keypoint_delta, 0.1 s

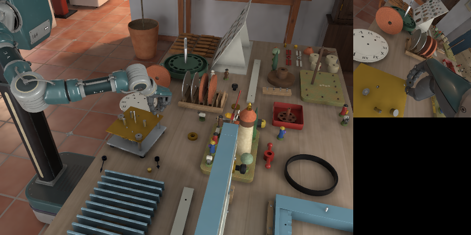R -85 704 945, 0 100 0, 60 0 80, 17, tips 16 29 124, 24 63 126, 6 60 125, -10 43 56, -22 42 51. Base. Camera 1622, -1 62 79, 100 2 0

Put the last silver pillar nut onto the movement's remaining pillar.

R500506500508500512491499488t501512497i499492498m500496499r500500500l500500500 B500500500
